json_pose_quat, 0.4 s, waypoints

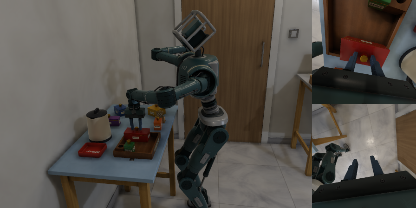R 20 -582 190, 0 0 -100, -29 -96 0, 37. L 427 224 84, 0 -1 -100, 98 -20 0, 38. Base. Camera 287 1563 745, 1 -93 -36, -100 1 -6
{"right": {"position": [0.020, -0.582, 0.190], "rotation": [0.000, 0.989, -0.147, -0.002], "gripper": 0.037}, "left": {"position": [0.427, 0.224, 0.084], "rotation": [0.001, 0.774, 0.633, -0.003], "gripper": 0.038}, "base": [0.000, 0.000, 0.000]}

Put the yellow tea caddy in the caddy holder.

{"left": {"position": [0.426, 0.223, 0.096]}}
